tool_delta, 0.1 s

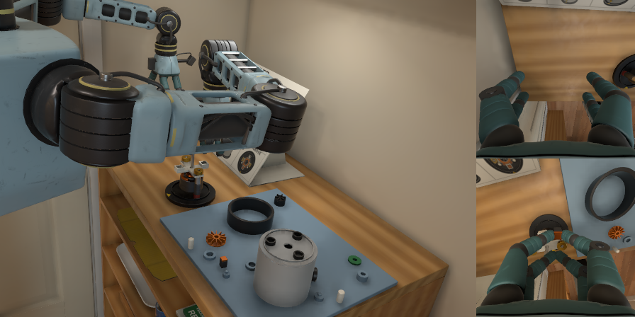R -18 434 938, 0 100 0, 32 0 -95, 6, tips 19 -8 131, 19 15 131, -19 6 130, -19 -5 130. L -171 417 1192, 0 100 -1, 52 -1 -85, 91, tips 18 53 131, 19 -54 131, -19 -53 131, -19 53 131. Base. Camera 577, 5 44 90, 99 -10 0

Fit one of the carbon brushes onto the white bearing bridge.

R440492487499499484494t500512494i500481492m500485492r500515493 L500500500500500500501i500500500m500500500r500500500 B500500500
